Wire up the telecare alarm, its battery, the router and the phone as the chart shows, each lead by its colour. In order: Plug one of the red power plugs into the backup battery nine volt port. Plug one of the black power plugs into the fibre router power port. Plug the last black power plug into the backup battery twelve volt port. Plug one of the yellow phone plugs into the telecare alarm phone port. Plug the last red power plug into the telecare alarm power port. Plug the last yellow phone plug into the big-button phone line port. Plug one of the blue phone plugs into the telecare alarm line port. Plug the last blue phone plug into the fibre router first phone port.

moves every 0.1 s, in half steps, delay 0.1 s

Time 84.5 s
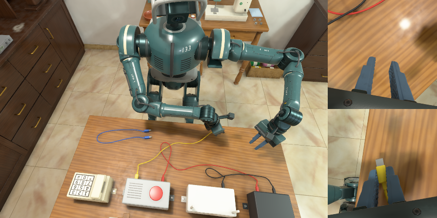C556 R567709359547588510521499402014e470671374 L602700333468593483452499588024e642641414

R417486479502528501500e422510494 L500500500
R414488478501528503500e422508499
R410486476501528503500
R406486474501530503500
R405486474502532501500
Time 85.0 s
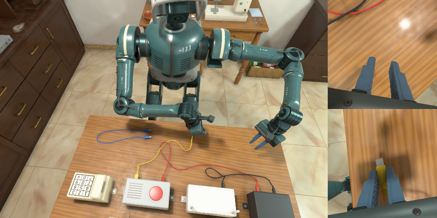C556 R544704353547588497495500400014e447674373 L602700333468593483452499588024e642640414

R400486474502532501500
R396484472501532503500
R396484472499534502500
R396484472499534502500
R395488471501534503500
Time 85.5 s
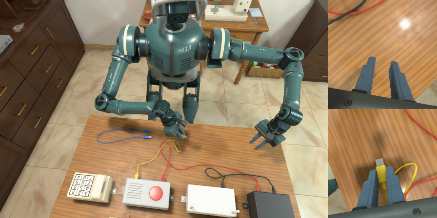C556 R513700345543589482461500408014e420673380 L602700333468593483452499588024e642640414

R395492471502534501500
R395498471502534501500
R392502472502534501500
R392504472501534503500
R393504471501534503500
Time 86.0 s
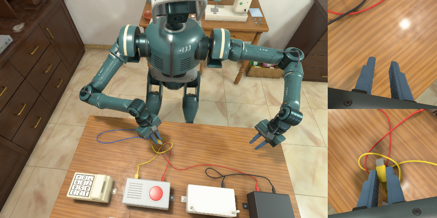C556 R486699338535589471436500423014e405671390 L602700333468593483452499588024e642640414

R393504471502536501500
R392506472502536501500
R391506474502534501500
R392504472502534501500
R394504473501534503500
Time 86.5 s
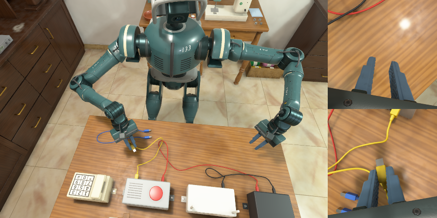C556 R456700331523590463414501449014e391667403 L602700333468593483452499588024e642640414

R396506474499534502500
R401508472500536500500
R410508472502536501500
R430510470502536501500
R446510470502536501500
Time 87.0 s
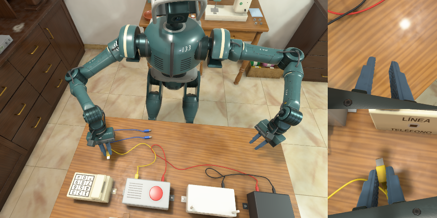C556 R426702323508591459401501483014e386664410 L602700333468593483452499588024e642640414

R462510472501534503500
R475508476499530502500
R486506483500520500500
R491504490500512500500
R496502494
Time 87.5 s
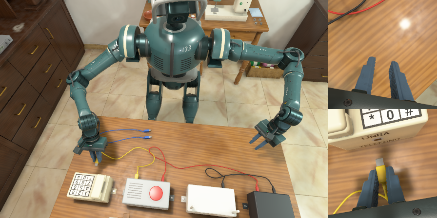C556 R419705317497591459400500508014e388665406 L602700333468593483452499588024e642640414

hold
hold
hold
R500506496498500499500
R500512489496500500500
R501520483491502500500
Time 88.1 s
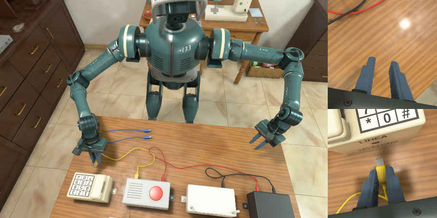C556 R418706316496591458401500511014e389666406 L602700333468593483452499588024e642640414

R502522475487502501500
R499520471488500501500
R498514471493500501500
R500506476
R499500482
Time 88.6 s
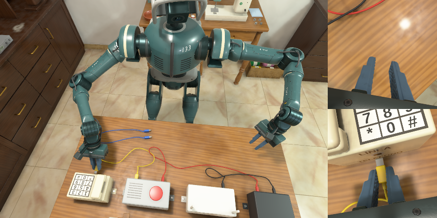C556 R418711309494587451401500512014e391668405 L602700333468593483452499588024e642640414

hold
hold
hold
R499500488
R497500481
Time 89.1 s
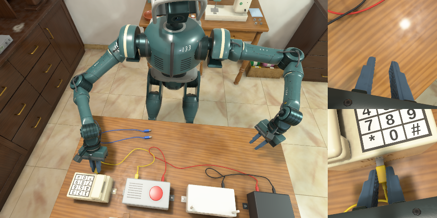C556 R418711307495587452401500512014e392668403 L602700333468593483452499588024e642640414

R497500477
R497500472
R495500472494502499500
R496500474
R496500479
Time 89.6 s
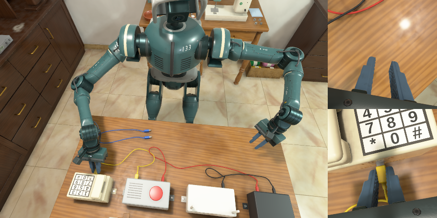C556 R418710307494588453401500512014e393668401 L602700334468593483452500588024e642640414

R496500485
R497500488
R498500490
hold
hold
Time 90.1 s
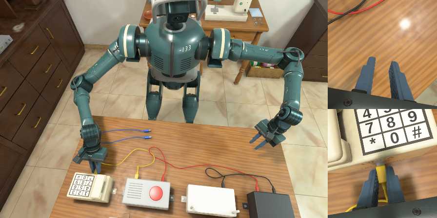C556 R418711306494587452401500512014e393669402 L602700333468593483452499587024e642640414

hold
R497500486
R497500477
R496500470
R495500467
R496500470
R496500479
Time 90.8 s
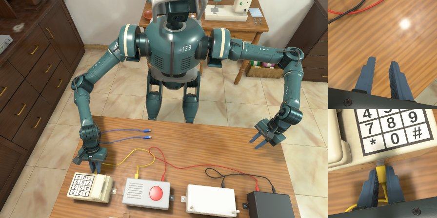C556 R418710306494589454401500512014e394668401 L602700334468593483452500588024e642640414

R496500485
R499500488
R498500490
hold
hold
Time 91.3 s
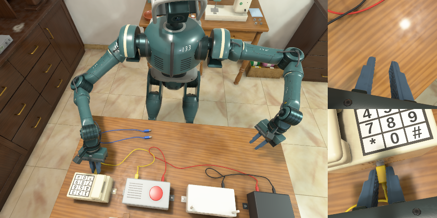C556 R418711306494587452401500512014e393669402 L602700333468593483452499587024e642640414

R499498488503500499500
R497496486507500499500
R496498479505500498500
R496498470
R494498469
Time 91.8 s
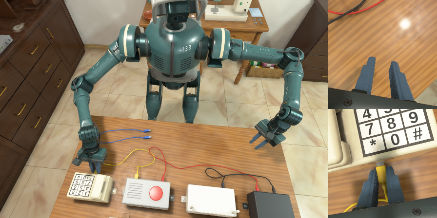C556 R418710306495590457401500511014e394668400 L602700333468593483452500588024e642640414

R495498472
R494498478
R496498485
R496498489
R498498490
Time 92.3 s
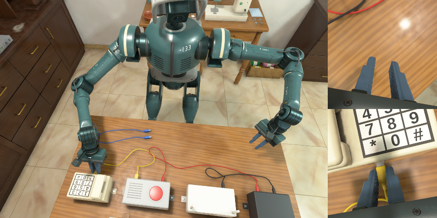C556 R418710306495590458401500511014e394668399 L602700333468593483452500587024e642640414

R498498490
hold
hold
R498500490487500501500
R497502486478500501500
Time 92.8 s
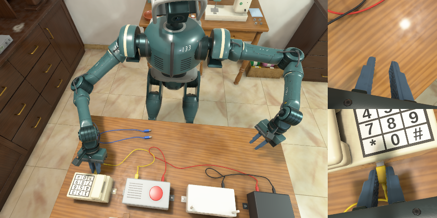C556 R418711306495589456401500512014e394668400 L602700333468593483452499587024e642640414

R498500480482500501500
R497498472
R498498475
R497498481494502499500
R498498490
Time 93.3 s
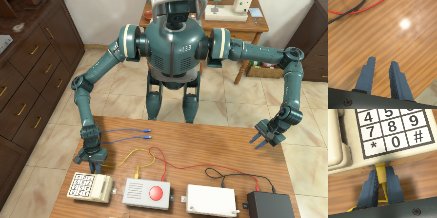C556 R418711305494586449401500512014e393669402 L602700333468593483452500588024e642640414

R499498497
R500498500
R499498502
R499498502
hold
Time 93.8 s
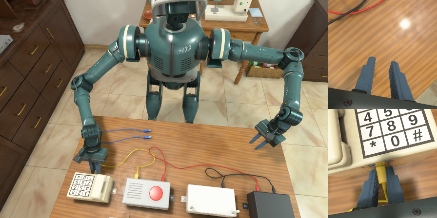C556 R418711305494584446401501512014e392669404 L602700333468593483452499587024e642640414

hold
R499498502500500500510
hold
hold
hold
R500496504
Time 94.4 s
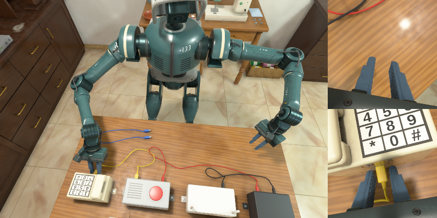C556 R417711305494584446401501512024e392669404 L602700333468593483452499588024e642640414

R501486512
R506472520500496500500
R514458532503488499500
R531456544504474500500
R546466550506458501500
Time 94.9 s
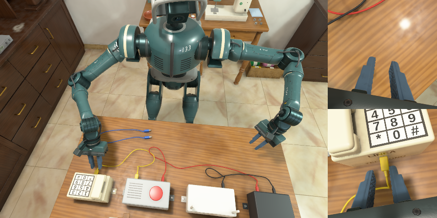C556 R420703311498585447400501505024e389667406 L602700333468593483452499588024e642640414

R557480553506444501500
R564490554508438501500
R567496556507434503500
R566498555507432503500
R566502555507432503500
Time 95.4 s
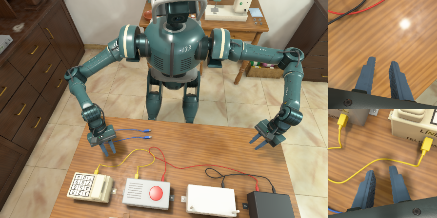C556 R437699325523588458412500452024e385663411 L602700333468593483452499588024e642640414

R566506555507434505500
R566512555506434507500
R561516555504434506500
R561518555504434506500
R559520554503434508500
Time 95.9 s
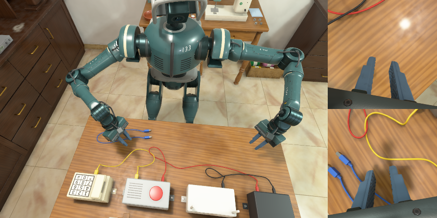C556 R456702342538591485464500407024e388665407 L602700333468593483452499588024e642640414

R555520550501438507500
R544518543501448507500
R532512531500462504500
R522508520501476503500
R512504512501486503500
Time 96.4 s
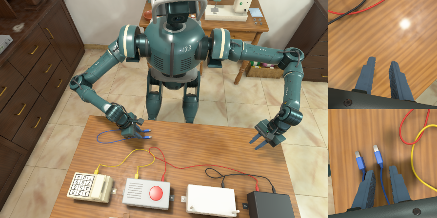C556 R467706352536593502505500400024e392667402 L602700333468593483452499588024e642640414

R505502504500494500500
hold
hold
hold
R506504501
R515510500
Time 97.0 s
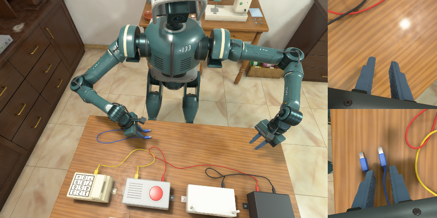C556 R468706353536593503509500400024e393668401 L602700333468593483452499588024e642640414

R528518501
R538524503500498500500
R540528504
R536532503499498502500
R528534501
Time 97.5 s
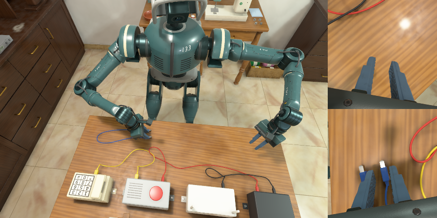C556 R476712353536593504510500401024e399672397 L602700333468593483452499588024e642640414

R519532502
R510526502
R505520502
hold
R502506501
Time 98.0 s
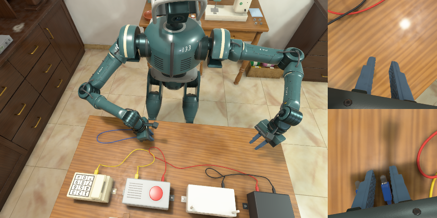C556 R480719354535594504511500401024e401675397 L602700333468593483452499588024e642640414

R503506499501500498476
hold
hold
hold
hold
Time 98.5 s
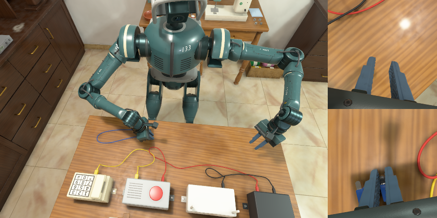C556 R480719354536593504511500401007e401675397 L602700333468593483452499588024e642640414

hold
R500506500
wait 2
R500494500 L487498499502496501503
R501482498502502501500 L471496501504490502500
R500462489508512501500 L449492502507480503500
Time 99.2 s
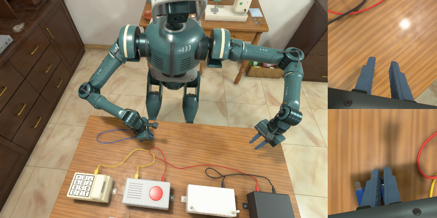C556 R480719354536593504511500401007e401675397 L601700333468593483450499587025e641641413

R500450480516526503500 L429490504510472507500
R501454468525540502500 L411488503513468510500e493504466
R502468460530550500500 L403488501514466513500
R505476454533554495500 L402486501511464514500
R506480452534556491500 L401486502511464514500
